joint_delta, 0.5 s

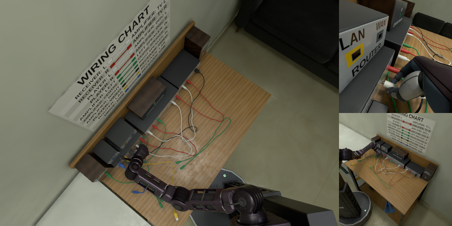R joints 47 -3 48 62 104 81 -71, 504 -449 41, 27 -31 -91, -76 -65 0, 1, tips 13 30 104, 13 49 105, 6 38 53, -8 36 47, -18 35 43. Torso joints 641. Base. Camera 341 -323 1240, -3 -24 -97, -99 14 0

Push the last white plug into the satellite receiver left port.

R507510500479500495510499t506525488i505474486m500500501r500500500l500500500 B500500500
